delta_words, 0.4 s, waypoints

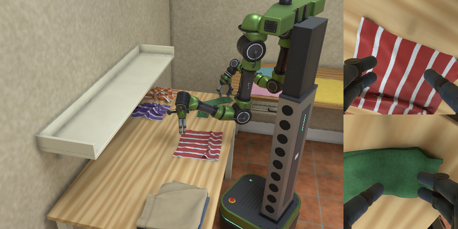R 363 1127 2171, -3 100 -1, 95 3 30, 42, tips 0 -30 145, 12 29 146, -12 29 147. L 34 1051 1610, 0 100 -1, -6 1 100, 60, tips 0 39 145, 12 -38 147, -12 -38 147. Base. Camera 1182, -1 51 86, 100 2 0

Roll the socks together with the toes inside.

R left 3 down 33 near 2 tipaway 1 tipright 3 open 1t500500500i500500500m500500500 L right 0 open 1t500500500i500499500m500500501 B500500500
